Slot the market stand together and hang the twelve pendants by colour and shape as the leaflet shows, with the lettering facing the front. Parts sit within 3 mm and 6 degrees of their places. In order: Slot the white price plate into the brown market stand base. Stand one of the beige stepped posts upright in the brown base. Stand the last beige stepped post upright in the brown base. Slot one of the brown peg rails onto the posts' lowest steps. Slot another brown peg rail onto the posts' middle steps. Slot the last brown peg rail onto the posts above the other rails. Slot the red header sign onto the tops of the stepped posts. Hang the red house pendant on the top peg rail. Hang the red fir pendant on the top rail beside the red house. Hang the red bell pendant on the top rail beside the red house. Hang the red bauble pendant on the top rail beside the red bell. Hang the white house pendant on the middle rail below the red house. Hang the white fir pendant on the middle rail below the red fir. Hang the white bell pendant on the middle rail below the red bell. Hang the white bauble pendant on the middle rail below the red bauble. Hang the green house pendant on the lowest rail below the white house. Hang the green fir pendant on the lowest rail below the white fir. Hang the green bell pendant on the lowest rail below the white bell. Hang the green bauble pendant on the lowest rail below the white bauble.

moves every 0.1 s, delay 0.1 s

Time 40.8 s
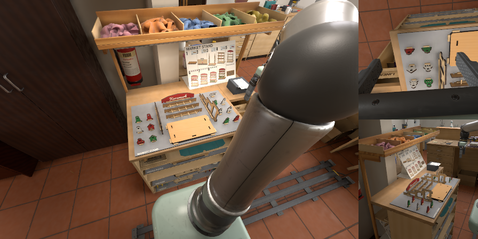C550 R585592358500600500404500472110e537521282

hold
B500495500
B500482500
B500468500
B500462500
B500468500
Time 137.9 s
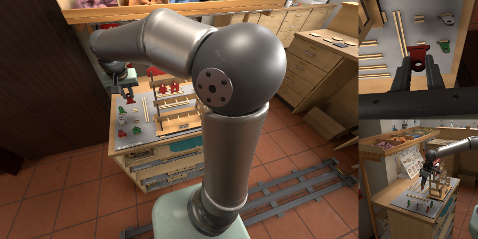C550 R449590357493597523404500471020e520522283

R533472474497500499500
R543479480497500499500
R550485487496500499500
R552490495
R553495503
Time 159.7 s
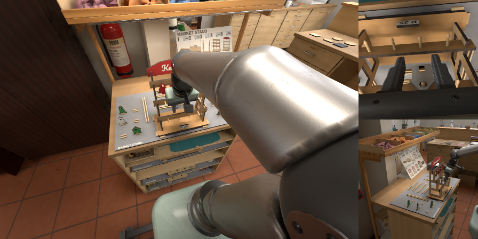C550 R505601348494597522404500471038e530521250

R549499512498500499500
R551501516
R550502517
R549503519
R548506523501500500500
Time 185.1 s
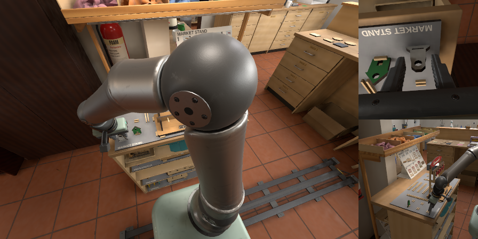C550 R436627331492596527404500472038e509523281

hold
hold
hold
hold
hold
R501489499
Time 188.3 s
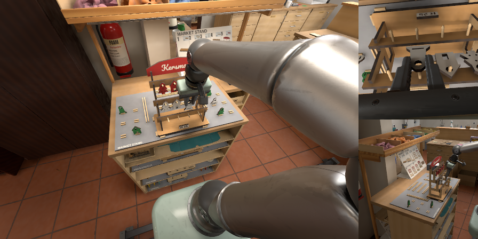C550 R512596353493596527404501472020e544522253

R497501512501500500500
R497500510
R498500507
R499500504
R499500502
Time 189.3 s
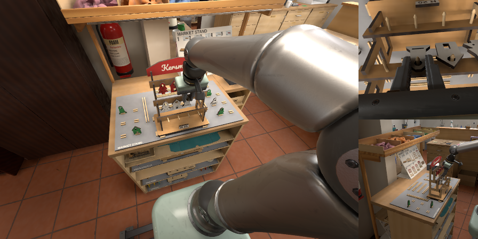C550 R510596358493596528404501472030e541521258

hold
hold
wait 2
R503496490496500499500
R509493481493500499510
R522493483494500499500
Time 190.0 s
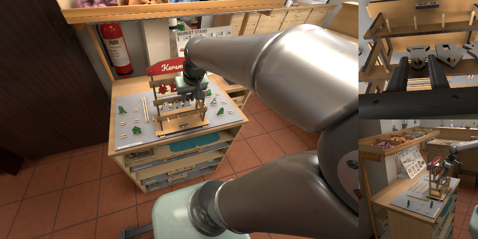C550 R511596357493597525404501472028e541521257

R535494491495500499500
R545497503
R548501513
R548507521
R545512526501500500500
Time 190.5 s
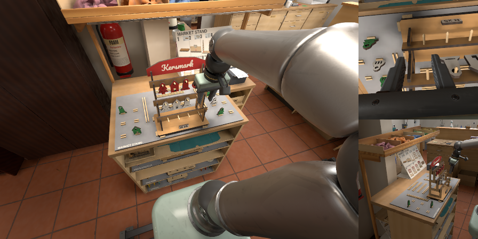C550 R530594355494598518404499472038e543521255

R539517531503501500500
R534521534503501500500
R527526538503500500500
R521529540504500500500
R509530539504500500500
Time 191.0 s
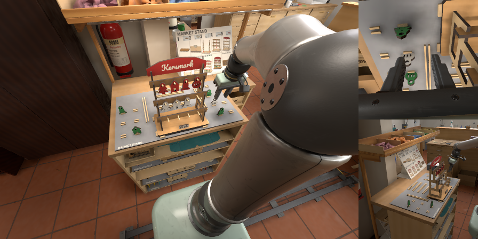C550 R551604372493597521404499472038e533520276

R500530537504500501500
R497526528
R498520518e490508524
R498511508e493504512
hold
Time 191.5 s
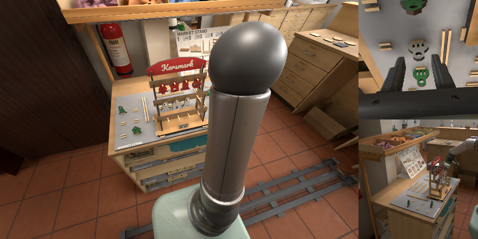C550 R553618389492596526404500472038e524525298

R500500500
hold
hold
hold
R499508502
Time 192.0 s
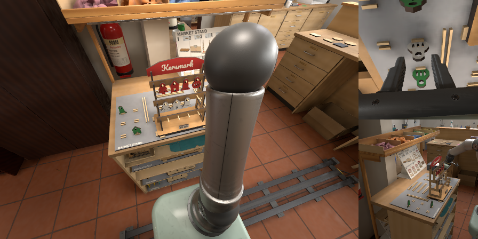C550 R553619389492596526404500472038e524525299

R499517505501501500500
R498518505
R499514503500500500500
R499508502
hold
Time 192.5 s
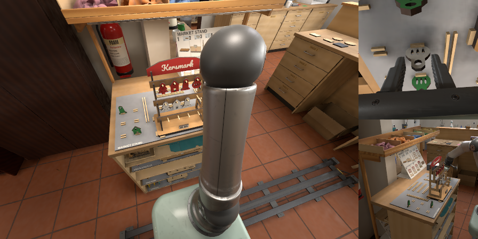C550 R552627391492596526404500472038e523527303

R500500500
R500500500500500500462
hold
hold
hold
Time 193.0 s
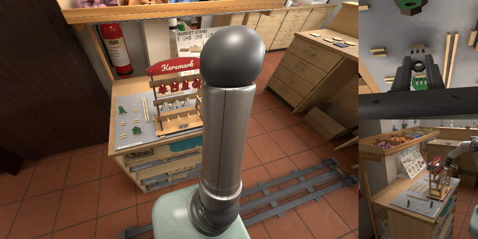C550 R552627391492596527404500472020e523527304

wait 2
R500490500
R501479498
R503469490
R504463483
R505462474499500499500
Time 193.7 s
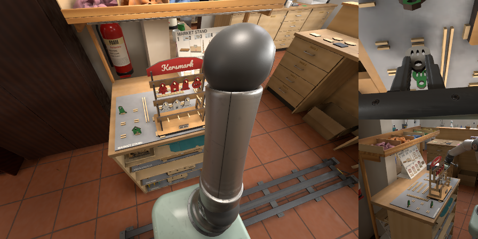C550 R552619389492596527404500472020e524525298

R504466468497500499500
R496472463496500499500
R487478460495500499500
R477484461495500499500
R470488465496500499500
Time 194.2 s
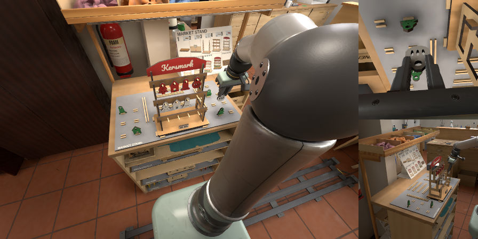C550 R551601372494597523404501472020e534520274

R464491469497499499500
R460494472
R458497480501500501500
R460499489504500502500
R472500498505500502500
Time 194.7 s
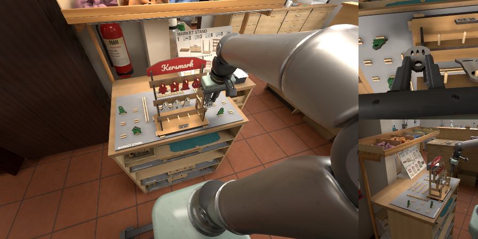C550 R532596356495598520404501472020e544521256

R484500504505500502500
R493500504504500502500
R498500501
hold
hold
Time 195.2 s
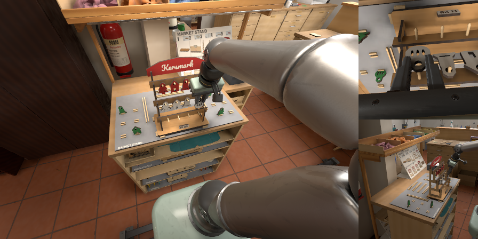C550 R523596356492596527404500472020e545522253

R499500505
R498500509499499501500
R498500511
R498500510
R498500508
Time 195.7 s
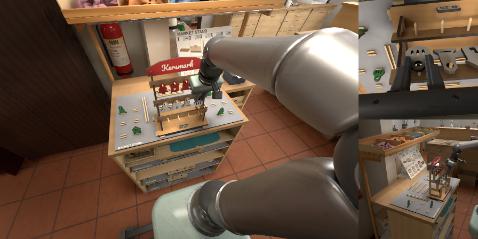C550 R522596359491596526404499471020e543521256

R498500505
hold
hold
hold
R500500500500500500510
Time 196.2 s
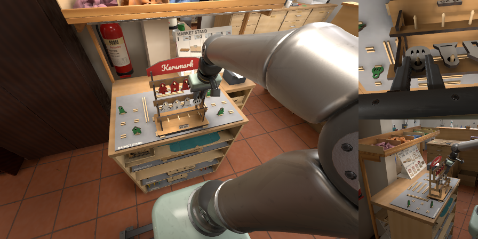C550 R522596361491596526404499471020e542521259

R500500500500500500508
hold
hold
hold
hold
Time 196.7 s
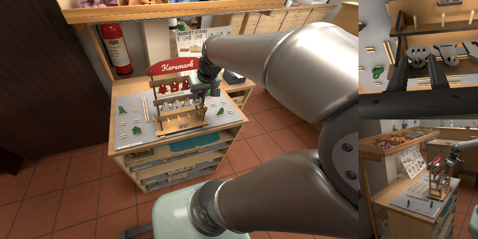C550 R522596361491596526404499471028e542521259

R503497491497500499500
R503494481495501497524
R493492476495501497500
R480493475495500499500
R467497479
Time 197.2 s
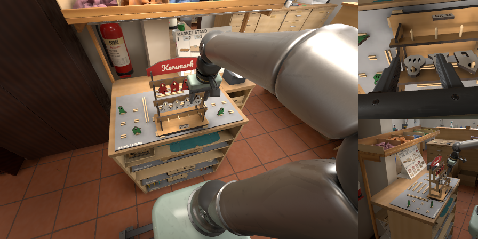C550 R520594353495598520404500472052e543521255

R457500484
R453501486e499499505
R453500487e497499508
R453500487
R453501487500500500500
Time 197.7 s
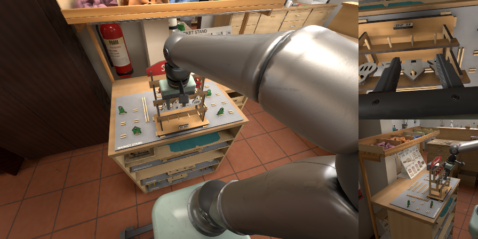C550 R496593344495598519404500472052e543521255

R454504487
R454509488501500501500
R457517489503500501500
R461525490504500501500
R465531492505499502500
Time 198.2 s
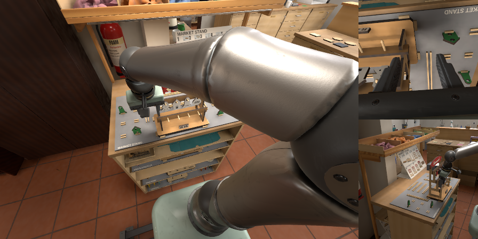C550 R471599338495597522404501473052e536520261

R467534494506499503500
R470534495506500502500
R474533496505500502500
R482526500
R490518503501500501500
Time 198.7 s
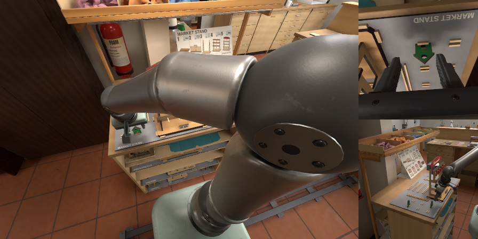C550 R454617334491595531404500472052e526520269

R495509503
hold
hold
hold
hold
R500509503
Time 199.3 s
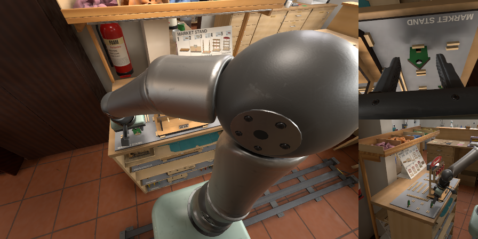C550 R452621335491595531404500472052e522520272

R499519506
R498524508
R498524508
R498521507
R498516505
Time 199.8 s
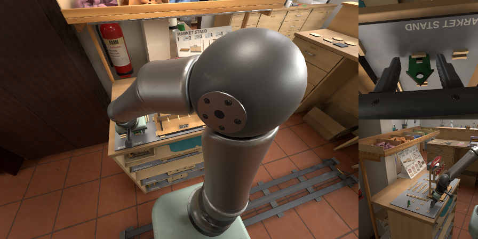C550 R452631339491595531404500472052e517521278

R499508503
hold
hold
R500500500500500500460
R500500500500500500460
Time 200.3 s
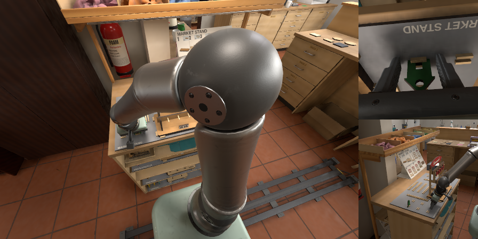C550 R451634340491595531404500472047e514522281

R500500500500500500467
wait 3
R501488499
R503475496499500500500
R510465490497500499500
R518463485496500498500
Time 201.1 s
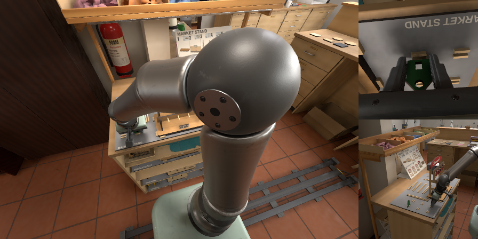C550 R452629339491595531404500472034e517521278

R532474483496500499500
R545490485495500499500
R552501490496500499500
R553506495498500499500
R553508502
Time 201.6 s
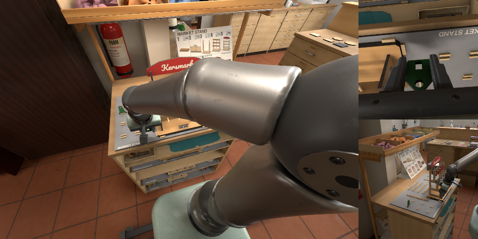C550 R471618332492597524404499472033e534520262

R552507509e519503486
R549505514502500500500
R545504517504500500500
R530502517505500500500
R514501515506500501500
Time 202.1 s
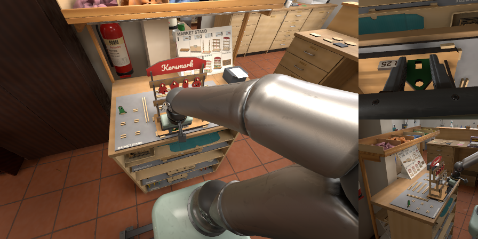C550 R499622337492596526404499472033e544522254

R505500508
R501500502502501500500
hold
hold
R500499501
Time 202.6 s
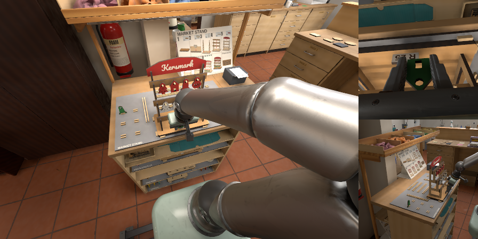C550 R503622341491594532404500472033e544522253

R499498503
R498499505
R498500508
R497500510
R497500510
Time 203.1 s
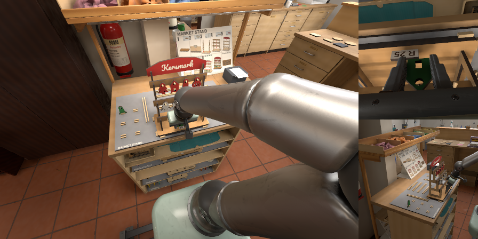C550 R502622343491595531404500472033e543521255

R498500507
R499500504
hold
hold
hold
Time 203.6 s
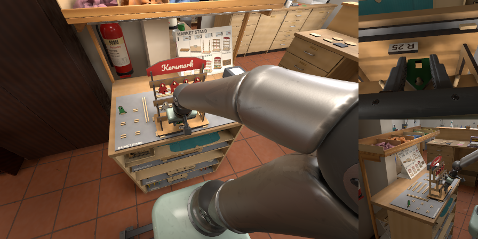C550 R501622346491595531404500472033e541521258

R500500500499499500513
hold
R500500501500500500500
R500500500
hold
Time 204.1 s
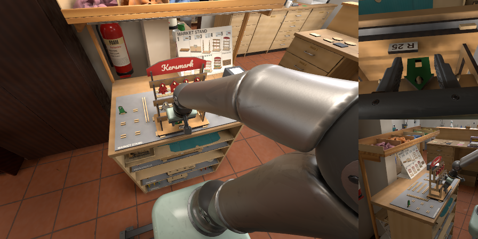C550 R501622347491595531404500471046e540521258

hold
R503496491497500499500
R507493483493500498492
R517491485491500498500
R527493493491500498500
R538495503
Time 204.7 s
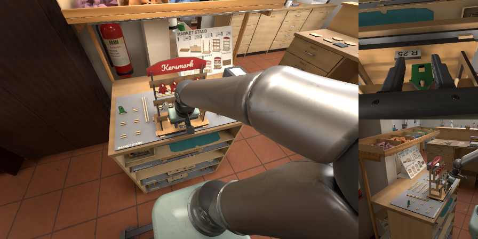C550 R505619341493597523404500472038e543521255

R545496511
R549497514
R549498515
R548498518
R546498522501500500500e496498517
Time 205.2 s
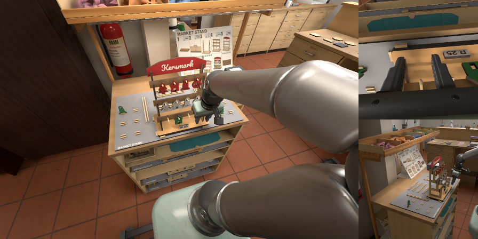C550 R529617347494598519404499471038e545522254

R543498528503500500500e493497524
R539499532504500500500
R535500534504501500500
R530502534505501501500
R520506527
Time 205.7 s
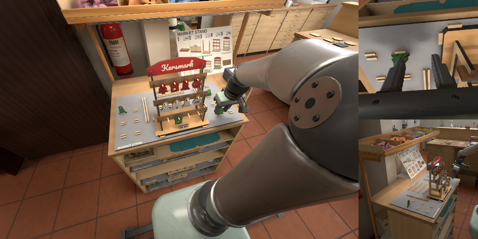C550 R552616362492597523404499472038e538520269

R510510517502500500500
R504508508
hold
hold
hold
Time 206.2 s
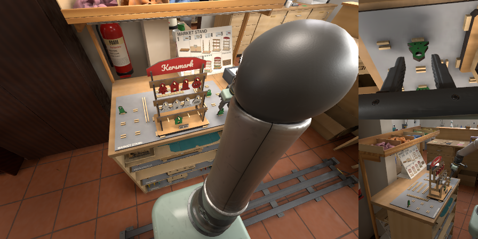C550 R558619371492596526404499472038e530521282

hold
hold
R499500500
hold
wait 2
R499508502
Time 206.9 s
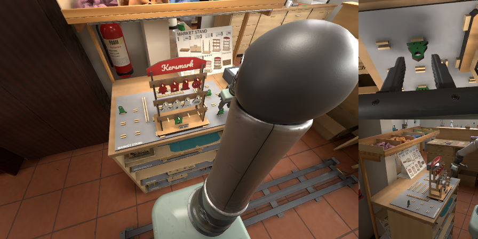C550 R558619371492596526404500472038e530521282

R499517503500500499500
R499518504
R500514504
R499508502
hold
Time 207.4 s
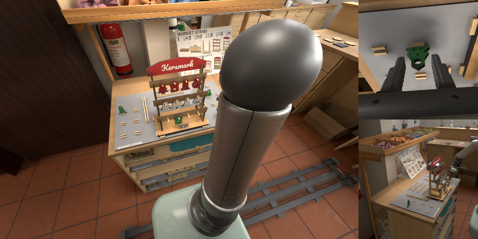C550 R557626372493596526404500472038e526522288

R500500500
R500500501500500500462
R500500500
hold
hold
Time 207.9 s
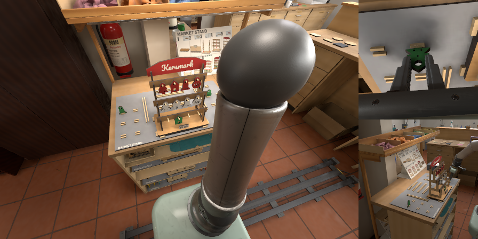C550 R557627372493596526404500472020e526522289

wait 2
R500489499
R499476496499500500500
R497465487497500500500
R492462479496500499500
R482474469495500499500
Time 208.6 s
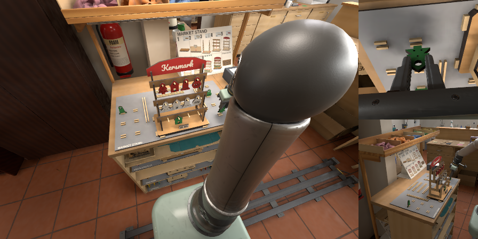C550 R557617370493597525404500472020e531521280

R470490464495500499500
R462501464496500499500
R458505467497500499500
R453506474
R450505479
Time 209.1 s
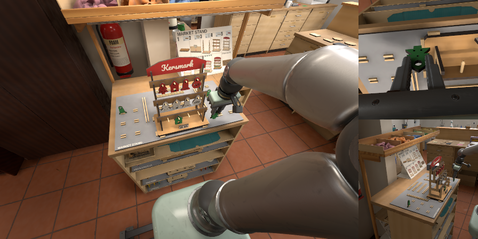C550 R540611352495598518404501472020e546522257

R449504482
R448503484501499501500
R448503486
R449502486501500501500
R449503487501500501500
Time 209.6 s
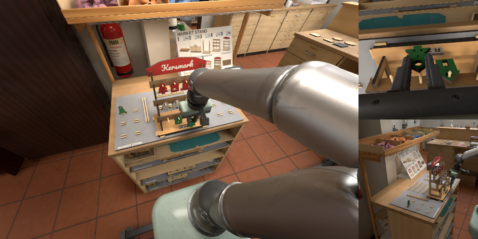C550 R512613342496598519404501472020e546522253

R453502489502500502500
R466502497504500502500
R481501503506500503500
R492500503
hold
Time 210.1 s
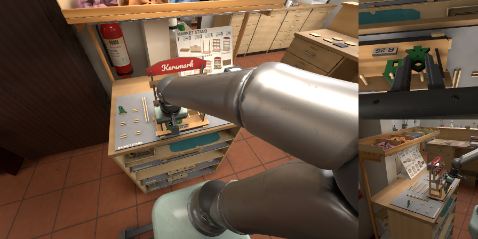C550 R491614338493596525404500472020e543521255

hold
hold
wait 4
R499500506
R497500511
R497500512
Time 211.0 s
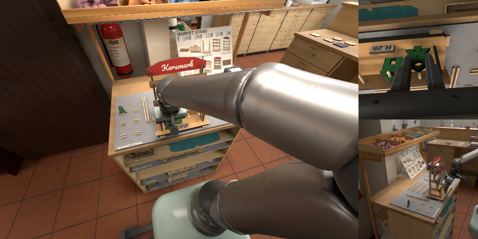C550 R491614339492596526404500472020e542521256

R497500510
R498500507
R499500504
R500500502
hold
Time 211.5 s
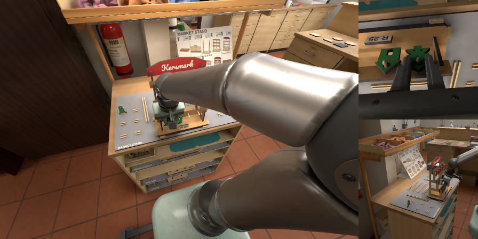C550 R489614344492596526404500472020e539520260

hold
hold
R499500500
hold
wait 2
R500500500500500500510
